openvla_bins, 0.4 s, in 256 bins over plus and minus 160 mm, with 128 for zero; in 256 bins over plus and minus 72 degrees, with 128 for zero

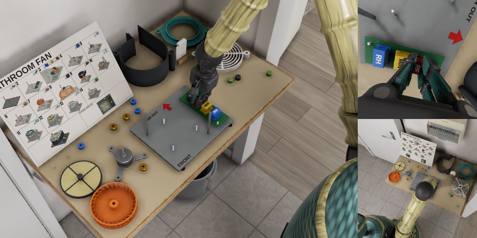R 71 -71 1414, -9 54 84, -71 -62 32, 14. Base. Camera 2008, 0 -60 -80

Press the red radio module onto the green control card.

128 133 135 128 128 128 0 128 128 128
